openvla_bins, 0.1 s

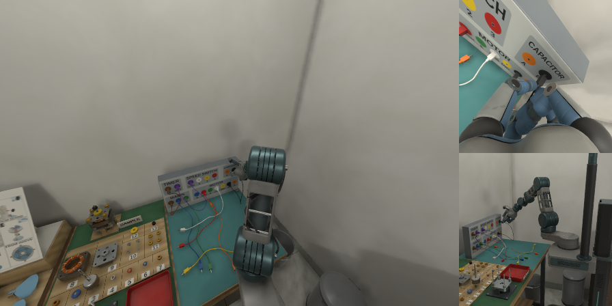R 45 124 933, -31 28 91, 90 -22 37, 0, tips 0 -9 158, -23 0 94, 0 10 157, 17 0 122. Base. Camera 761, 0 -86 -51

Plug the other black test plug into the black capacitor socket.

128 128 128 128 128 128 0 128 128 128 128 128 128 128 128 128 128 128 128 128 128 128
